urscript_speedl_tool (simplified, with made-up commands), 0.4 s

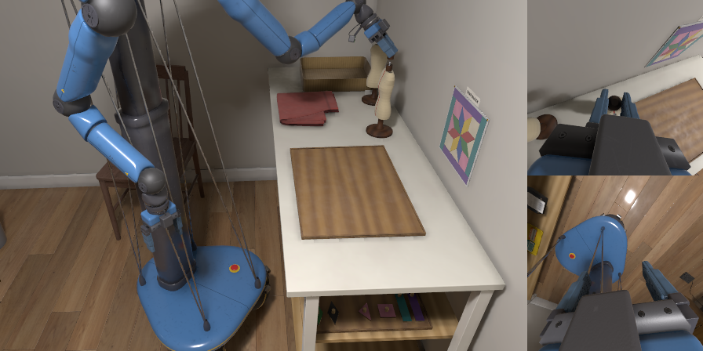R -332 912 946, 0 100 0, -70 0 -71, 94. L 465 542 1533, 62 71 -34, -48 0 -87, 26. Base. Camera 1683, -1 58 81, 100 3 0

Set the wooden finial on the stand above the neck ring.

right: speedl(in_tool([0.000, 0.000, 0.000, 0.00, 0.00, 0.00]), a=5)
right: rq_move(0)
left: speedl(in_tool([-0.018, 0.002, 0.019, 0.00, 0.00, 0.00]), a=5)
left: rq_move(199)
set_base([0.000, 0.000, 0.000])
